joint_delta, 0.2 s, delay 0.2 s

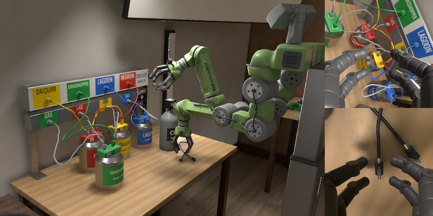R joints -33 16 48 34 42 -121 -124, 515 90 59, -1 1 -100, -95 -33 0, 33, tips 18 -24 147, 18 25 147, -18 24 147, -18 -24 147. L joints -6 -7 91 70 103 128 -73, 575 276 468, 70 44 -57, 72 -37 59, 34, tips 18 25 147, 18 -25 147, -18 -25 147, -18 25 147. Torso joints 700. Base. Camera -325 1414 767, 57 -77 -28, -79 -61 4

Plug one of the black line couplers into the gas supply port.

R505508445504464564459494t500503500i500496500m500497500r500502500 L500500500500500500500499i500501500m500500500r500499500 B500500500
